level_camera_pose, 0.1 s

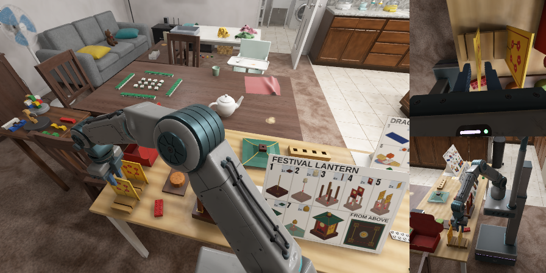R -319 567 370, 0 100 -2, 22 2 98, 24. Base. Camera 725, 0 69 72, 100 0 0
R420642342500600498522502598024 B500500500

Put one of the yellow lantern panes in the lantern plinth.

R420641343500600498522502598000
